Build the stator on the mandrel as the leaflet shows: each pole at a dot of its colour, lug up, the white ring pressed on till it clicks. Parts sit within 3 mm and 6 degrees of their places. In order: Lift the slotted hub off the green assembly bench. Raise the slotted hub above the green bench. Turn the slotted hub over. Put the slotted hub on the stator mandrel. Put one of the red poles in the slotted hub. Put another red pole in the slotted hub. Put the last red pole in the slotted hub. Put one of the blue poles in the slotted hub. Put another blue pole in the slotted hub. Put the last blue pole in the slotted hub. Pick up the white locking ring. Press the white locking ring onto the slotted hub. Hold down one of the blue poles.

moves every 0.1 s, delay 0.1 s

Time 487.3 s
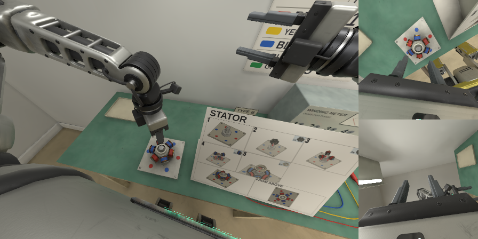C551 R533519323421500561500600500050e625515235 L481585301500600500547500412051e413509311 E518551

hold
hold
hold
hold
hold
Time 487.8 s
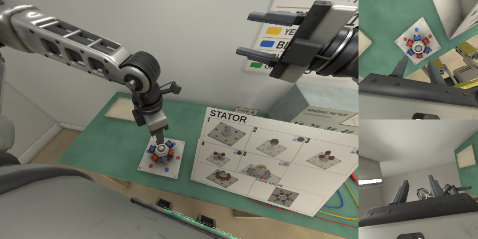C551 R533520323421500561500600500050e625515235 L481585301500600500547500412051e413509311 E518551

done
